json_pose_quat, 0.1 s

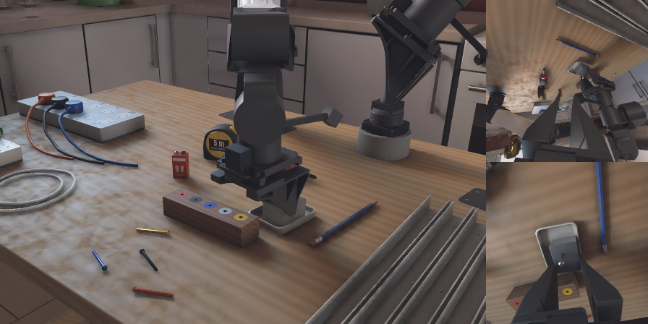R 356 61 34, -3 0 -100, -3 100 0, 40. L 196 129 175, 43 -43 -79, 89 38 27, 23. Camera 834 503 377, -62 -68 -39, -74 67 0
{"right": {"position": [0.356, 0.061, 0.034], "rotation": [0.015, 0.016, -1.000, 0.002], "gripper": 0.040}, "left": {"position": [0.196, 0.129, 0.175], "rotation": [0.317, 0.556, 0.767, -0.052], "gripper": 0.023}}

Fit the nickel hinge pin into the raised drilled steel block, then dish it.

{"right": {"gripper": 0.030}}
